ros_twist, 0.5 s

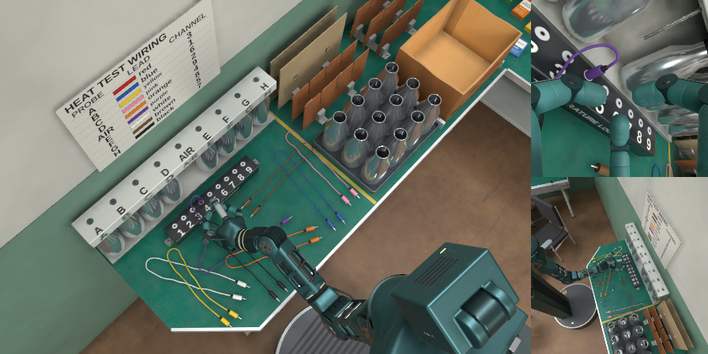R 620 -35 103, 91 -24 -32, -9 -90 43, 26, tips 0 -22 137, 18 11 137, -18 11 137. Base. Camera 190 252 1505, 24 -30 -92, -77 -64 1

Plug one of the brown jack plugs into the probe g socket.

twist: {linear: {x: -0.022, y: -0.052, z: -0.034}, angular: {x: -0.97, y: -0.02, z: 1.04}}
gripper: {position: 0.026}
thumb: {thumb_x: 0.000, thumb_y: 0.000, thumb_z: 0.000}
index: {index_x: 0.000, index_y: 0.000, index_z: 0.000}
middle: {middle_x: 0.000, middle_y: 0.000, middle_z: 0.000}
cmd_vel: {linear: {x: 0.000, y: 0.000}, angular: {z: 0.000}}
